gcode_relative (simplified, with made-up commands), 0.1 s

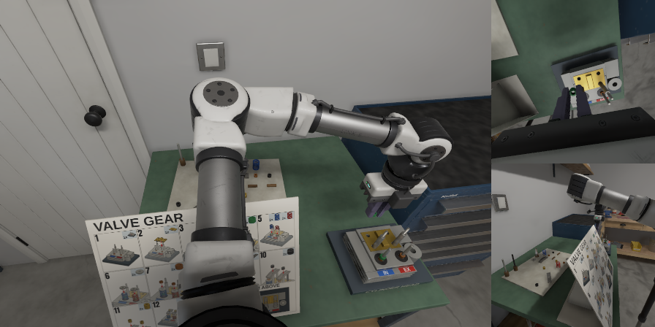R 533 -368 171, 1 0 -100, -6 -100 0, 12. Base. Camera 251 -11 658, 71 -10 -70, -13 -99 0

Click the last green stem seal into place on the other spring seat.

G91 G1 X-17.4 Y-15.4 Z3.6 A0.0 B0.0 C0.7 S0.2
